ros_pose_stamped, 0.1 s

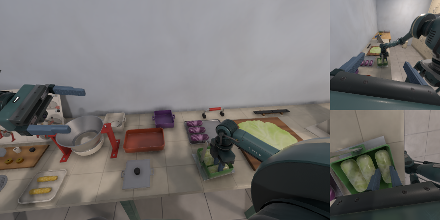R 300 -394 50, -14 1 -99, -96 26 14, 26. L 451 60 418, -30 -94 -15, -92 33 -22, 110. Base. Head -25 38. Camera 107 -36 626, 71 -33 -62, -42 -91 0
right_pose: {position: {x: 0.3002, y: -0.3938, z: 0.0496}, orientation: {x: 0.608, y: -0.791, z: -0.048, w: 0.053}}
right_gripper: {position: 0.0264}
left_pose: {position: {x: 0.4507, y: 0.0601, z: 0.4179}, orientation: {x: 0.375, y: -0.661, z: 0.439, w: 0.480}}
left_gripper: {position: 0.1100}
base: {forward: 0.0000, left: 0.0000, turn_left: 0.000}
head: {pan: -0.438, tilt: 0.666}

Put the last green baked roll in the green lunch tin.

right_pose: {position: {x: 0.2997, y: -0.3939, z: 0.0473}, orientation: {x: 0.608, y: -0.791, z: -0.048, w: 0.053}}
left_pose: {position: {x: 0.4509, y: 0.0599, z: 0.4177}, orientation: {x: 0.375, y: -0.660, z: 0.439, w: 0.480}}
base: {forward: 0.0001, left: 0.0000, turn_left: 0.000}
